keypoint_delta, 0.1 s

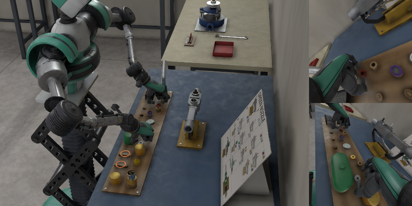R -93 1143 1532, -11 97 20, 84 -2 55, 19, tips 16 23 106, 17 71 108, 7 43 74, -10 40 66, -22 39 59. L -16 1152 1843, 2 100 1, -100 2 -5, 19, tips 17 -23 107, 17 -71 108, 6 -44 74, -10 -41 66, -22 -39 60. Base. Camera 1969, -2 53 85, 100 3 0

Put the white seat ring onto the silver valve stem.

R499508500496501498504501503t500500500i500500500m500500500r500500500l500500500 L500500500t500500501m500500500r500500500l501500500 B500500500
